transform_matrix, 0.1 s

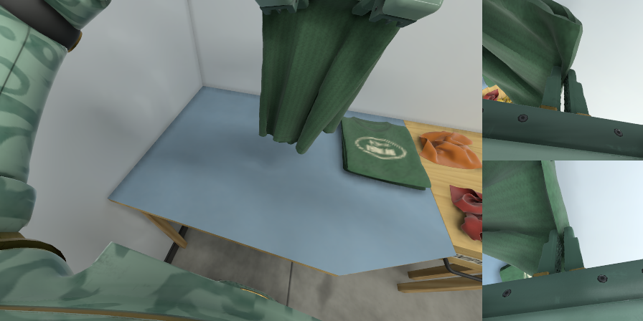R 542 -53 1320, 81 25 -53, 55 0 84, 6. L 540 43 1323, 80 -28 -53, 55 0 84, 6. Base. Head 17 52. Camera 133 22 1383, 59 18 -78, 30 -96 0
right matrix: -0.207 0.550 0.809 0.542 0.969 0.001 0.247 -0.053 0.135 0.835 -0.533 1.320; gripper: 0.006
left matrix: 0.237 0.548 0.802 0.540 0.959 0.000 -0.283 0.043 -0.155 0.836 -0.526 1.323; gripper: 0.006
base: 0.000 0.000 0.000
head: 0.301 0.901

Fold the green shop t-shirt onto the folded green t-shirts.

right matrix: -0.207 0.548 0.810 0.541 0.969 0.003 0.246 -0.053 0.132 0.836 -0.532 1.321; gripper: 0.004
left matrix: 0.236 0.547 0.803 0.540 0.959 0.002 -0.283 0.043 -0.156 0.837 -0.524 1.323; gripper: 0.005
